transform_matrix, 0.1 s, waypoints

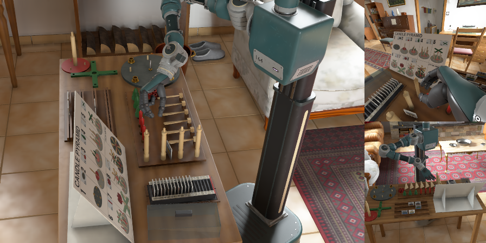R 426 -158 168, 22 60 -77, 96 -28 6, 15, tips 15 32 124, 24 62 125, 6 62 125, -10 40 66, -21 39 59. Base. Camera 1134 878 1155, -48 -61 -63, -81 59 5
matrix: 0.181 0.958 0.224 0.426 0.753 -0.281 0.595 -0.158 0.633 0.061 -0.772 0.168; gripper: 0.015; thumb: 0.015 0.032 0.124; index: 0.024 0.062 0.125; middle: 0.006 0.062 0.125; ring: -0.010 0.040 0.066; little: -0.021 0.039 0.059
base: 0.000 0.000 0.000

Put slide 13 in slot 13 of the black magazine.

matrix: 0.186 0.952 0.244 0.419 0.726 -0.300 0.619 -0.160 0.663 0.062 -0.746 0.153; ring: -0.010 0.041 0.065
